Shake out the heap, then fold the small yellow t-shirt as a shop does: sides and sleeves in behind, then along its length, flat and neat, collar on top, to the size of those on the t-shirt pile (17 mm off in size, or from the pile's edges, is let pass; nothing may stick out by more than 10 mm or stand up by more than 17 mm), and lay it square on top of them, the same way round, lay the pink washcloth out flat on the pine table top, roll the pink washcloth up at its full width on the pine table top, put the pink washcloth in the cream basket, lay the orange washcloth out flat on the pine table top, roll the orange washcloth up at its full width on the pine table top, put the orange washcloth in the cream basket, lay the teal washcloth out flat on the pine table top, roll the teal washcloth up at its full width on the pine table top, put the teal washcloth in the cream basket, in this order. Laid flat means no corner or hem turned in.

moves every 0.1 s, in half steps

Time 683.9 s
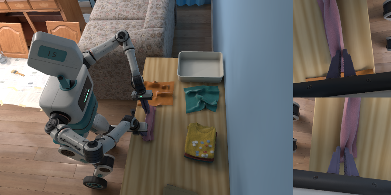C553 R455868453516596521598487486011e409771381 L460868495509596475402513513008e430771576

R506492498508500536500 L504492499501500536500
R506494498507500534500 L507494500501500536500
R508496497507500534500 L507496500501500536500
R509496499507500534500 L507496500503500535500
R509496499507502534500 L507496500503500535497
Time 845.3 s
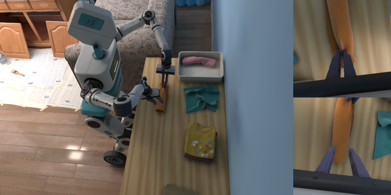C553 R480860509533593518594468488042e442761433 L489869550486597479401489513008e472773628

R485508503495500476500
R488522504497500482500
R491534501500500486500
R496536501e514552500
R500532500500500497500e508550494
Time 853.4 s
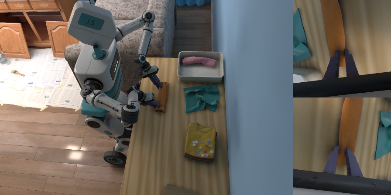C553 R477872510552584516586450488022e447778434 L482871551545584472414550512015e469781635

R502504499 L500504500498500501494
hold
L501504502501500502496
R499504498498500501494
hold
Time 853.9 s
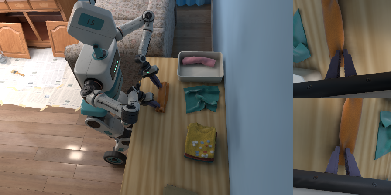C553 R477872510552584515585449488016e448778434 L482871551545585471414550512010e469781636

R502504499500500503494
L501504502500500500497
hold
L501506502501498502497
R499504498500500500495
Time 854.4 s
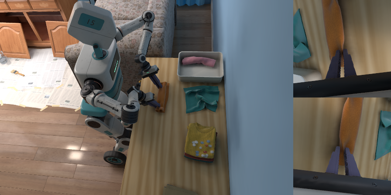C553 R477871510551584515586450488014e447778434 L482871551545584471414550511009e469781636

hold
R500506500498500501504
hold
hold
R496502498501500509500 L498504504502500506500
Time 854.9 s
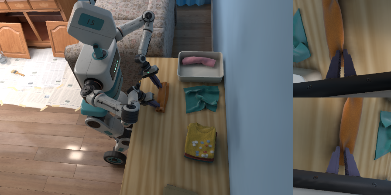C553 R477871510551584515586450489013e448778434 L482871551545585471414549511009e469781636

R493500497503500515500 L496500505504500512500
R489496498503500522500 L492496506504500519500
R486494500503500528500e490458500 L486494505506500525500
R487492499503500532504e490454503 L488492504507500530500e494456495
R490490500504502534500 L492490503506500533497e495458493
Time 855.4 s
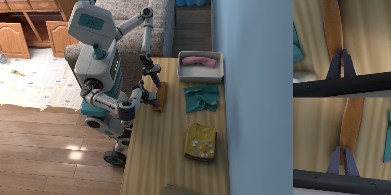C553 R474869510531593519595471487012e445769433 L480869552526593474406530513008e468773636

R494488499504502534500 L495488503504498534500e495470496
R499488498504500534504 L498486501503498535500e497480495
R502488499506500533500 L501488502503500535500
R502486499507500534500 L501488502503500535500
R502488499507500534500 L500490500503500535500
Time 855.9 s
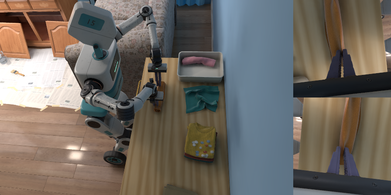C553 R474866510501597524599503486011e444768432 L480866552495597477401498513007e467770635

R502490499509500533500 L500490500502500533500
R502494499508500531500 L500492500502500533500
R503494498506500533500 L503494500502500533500
R506496498506500533500 L506496501502500533500
R506496498506500533500 L507498500502498533497
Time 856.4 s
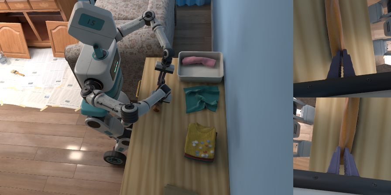C553 R475864510472591531593533487011e447776434 L481864552465591478406467513006e471777631

R508498497506500533500 L510498500502498533500
R510498497506500533500e526528536 L512498499503500532504
R513498498507500530500 L512498499504500529500
R513500498504500527500 L512500499504498527500
R509500499502500520500 L510500500502498520500
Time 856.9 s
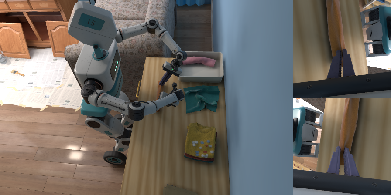C553 R478864509448577536580559490011e454785444 L484864551441578479419442510006e476786620

R506500498502500513500 L507500500500500514500
hold
R502500499500500503500
R500500500
hold
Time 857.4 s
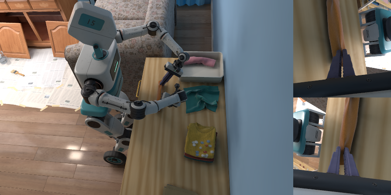C553 R479864509445574537577563490011e456788447 L484864551438576479422439510006e477788617

hold
R502498499499502498500 L503498500
R506496498 L506496498
R510498497499500498500 L510498497
R513502498 L513502498e504500485
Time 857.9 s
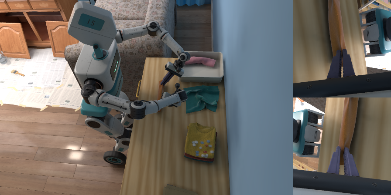C553 R480863509446576537578561489011e456788447 L486863551438576479422439510006e477788616

R516506498499500498500 L516506498e504500482
R518508497 L518506497
R518508497500500497500 L519508499499500498500
R518508497499500496500 L519508499499500496500
R520510498497498490500 L519510499500500490500
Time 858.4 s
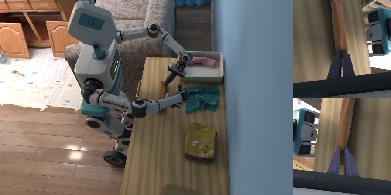C553 R485865508448577536580559489011e457789450 L491865550440577479420440510005e478789612

R520512498494498482500 L520514498500502480500
R518512497494498477504 L518514497500502476500
R513510498495498476500 L513512498500502476500
R510508497496498481500 L510510500500502480500
R509506499495500486500 L507506500500500486500
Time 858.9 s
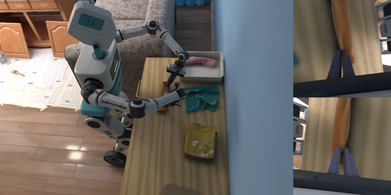C553 R489868508463587532590543488010e456785447 L495868550455587480411457512005e477785616

R504504499497500492500 L504504499500500493504
hold
hold
hold
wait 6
R502500499499500498516 L503500500500500497517
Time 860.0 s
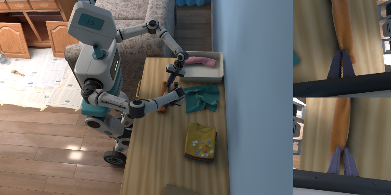C553 R489869508465588531591541487010e455784446 L495869550457588480410459512005e477785616

R504498499499500496500 L504498499501500494500
R506496498499498496500 L504496499500500493500
R504496499499498496500 L503496500
L503498500500500497500
hold
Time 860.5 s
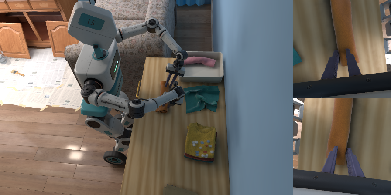C553 R490868508467590530592537488026e455783445 L496868550461590480408463512022e476783618

R500500500
hold
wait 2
R503492500499500496500 L503492500499500496500
R507484500499500491500 L507484500499500491500
R509474499498500487500 L509474499498500487500
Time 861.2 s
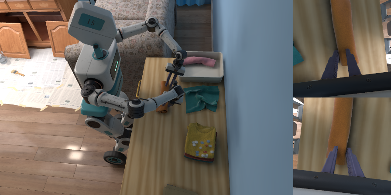C553 R491866508470591530593535488026e454781445 L497866550464591479407466512022e476781619

R509468499497500482500 L509468499500502483500
R506464498494500477500 L507464500499502478500
R503462498493500476500e479446481 L503464500499500474500e481452528
R494462499493500473500 L493464505500500473500
R484466499493500473500 L485466506500500473500
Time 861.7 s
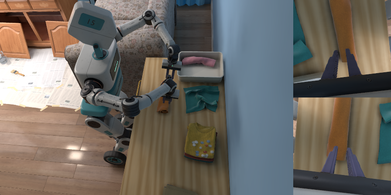C553 R493857507488596525598516486026e449769439 L498858549482596479402484513022e472770626

R476470497494500475500 L477470506499500474500
R474474499495500479500 L476474507499500478500
R476480500496500483500 L477480506500500483500
R480488500497498490500 L482486506501500487500
R490494500498498494500
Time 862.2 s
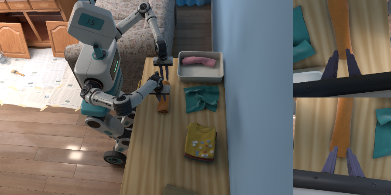C553 R486850507509598520599494487026e441759434 L492850551504598478401507513022e465761633

hold
hold
hold
hold
hold
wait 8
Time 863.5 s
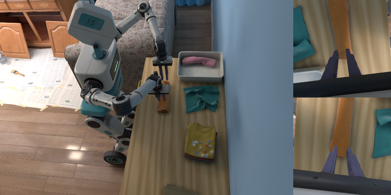C553 R486850507510598520599493487026e441759434 L492850551504598479401507513022e465761633

R497496490500500500514 L497500500502500499540
R495490476 L496500498503500498540
R495482462500502503500 L495500493505500497540
R492478451 L495500489507500495540
R491474443498500504500 L494502482508498494538
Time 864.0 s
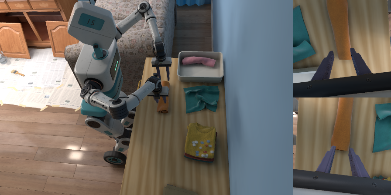C553 R484846500509598519599494486040e436759428 L491850550506598482401509514060e466759630

R489472437e458494466 L494502477508498494500
R492470437497500502500 L493504473508498494500
R490470438498500504500 L493504470510498493500
R492470434496500505500 L493506466513498491500
R493468431 L493508459516498488500e508474415
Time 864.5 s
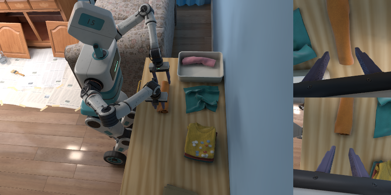C553 R482838482506598518599497487040e424759419 L489851542513599492402514513077e469755616

R498466428496500505500 L492520447521496485500e508478384
R502464427496502505500 L491532443524494483500e504492364
R504474440496500505500 L493542453523496484500
R502484462495500503500 L499546471518496487500
R500492480 L502550486510498493500
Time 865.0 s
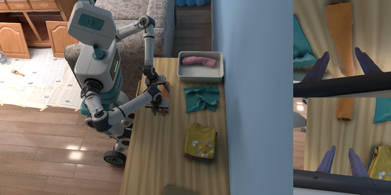C553 R482830466502599515599500486040e417760414 L487860530527596512404525513077e470755585

R500498490498500501500 L508552494
L509546499
L507534500
R500500500 L503518498
hold
